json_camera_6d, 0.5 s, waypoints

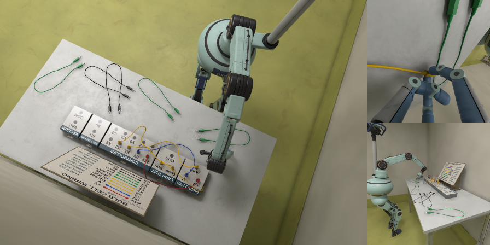R 206 137 1573, 24 -18 95, 56 -78 -29, 18, tips 0 28 100, 11 2 142, -11 3 143. Base. Camera 1531, 11 -30 -95
{"arm": {"position": [0.206, 0.137, 1.573], "rotation": [-0.792, -0.604, 0.089, 0.559, -0.777, -0.290], "gripper": 0.018, "thumb": [0.000, 0.028, 0.100], "index": [0.011, 0.002, 0.142], "middle": [-0.011, 0.003, 0.143]}, "base": [0.000, 0.000, 0.000]}

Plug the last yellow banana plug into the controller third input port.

{"arm": {"position": [0.210, 0.124, 1.522], "rotation": [-0.774, -0.625, 0.099, 0.574, -0.760, -0.305], "gripper": 0.003, "thumb": [0.000, 0.028, 0.100], "index": [-0.002, 0.000, 0.135], "middle": [0.002, 0.000, 0.135]}, "base": [0.000, 0.000, 0.000]}
